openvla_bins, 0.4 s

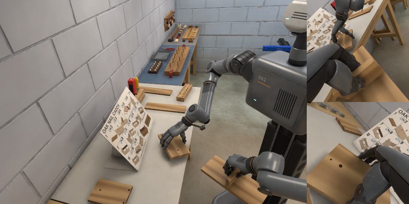R 114 237 1133, -13 87 48, -92 8 -39, 96, tips 17 -18 119, 30 111 121, 6 110 124, -18 109 120. L 355 306 881, 3 79 62, 59 48 -65, 9, tips 17 -32 123, 25 -58 125, 6 -57 124, -13 -56 121. Base. Camera 892, -8 -82 -57

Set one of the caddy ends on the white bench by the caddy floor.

148 89 184 125 74 111 255 127 127 128 129 128 128 128 128 128 128 128 128 128 128 128 128 128 128 0 128 128 128 128 128 128 128 128 128 128 128 128 128 128 128
